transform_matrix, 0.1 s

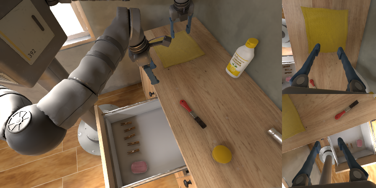R 554 25 415, 24 11 -96, 32 -95 -3, 65. L 639 340 387, 6 21 -98, 92 36 14, 65. Camera 643 -361 902, -20 49 -85, 97 22 -10
right matrix: 0.919 0.315 0.239 0.554 0.297 -0.949 0.111 0.025 0.261 -0.031 -0.965 0.415; gripper: 0.065
left matrix: -0.385 0.921 0.062 0.639 0.906 0.365 0.213 0.340 0.174 0.139 -0.975 0.387; gripper: 0.065

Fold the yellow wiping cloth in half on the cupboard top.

right matrix: 0.876 0.375 0.304 0.562 0.342 -0.926 0.158 0.073 0.340 -0.034 -0.940 0.404; gripper: 0.058
left matrix: -0.043 0.990 0.133 0.671 0.967 0.008 0.254 0.343 0.250 0.140 -0.958 0.384; gripper: 0.057
